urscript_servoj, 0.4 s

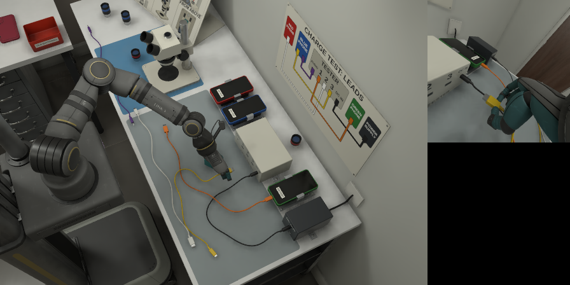R joints -53 83 -67 104 53 31 71, 506 -125 69, 24 -7 -97, -3 -100 7, 5, tips 15 26 91, 15 50 93, 6 38 53. Torso joints 584. Base. Camera 215 -637 1300, 22 45 -87, 90 -43 0
servoj([-0.9219, 1.4460, -1.1728, 1.8190, 0.9332, 0.5430, 1.2343])
rq_move(238)
set_thumb([0.015, 0.026, 0.091])
set_index([0.015, 0.050, 0.093])
set_middle([0.006, 0.038, 0.053])
set_torso([0.584])
set_base([0.000, 0.000, 0.0000])

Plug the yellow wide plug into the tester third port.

servoj([-0.8680, 1.5139, -1.1404, 1.7102, 0.9403, 0.5358, 1.2756])
rq_move(255)
set_thumb([0.014, 0.034, 0.087])
set_index([0.017, 0.042, 0.088])
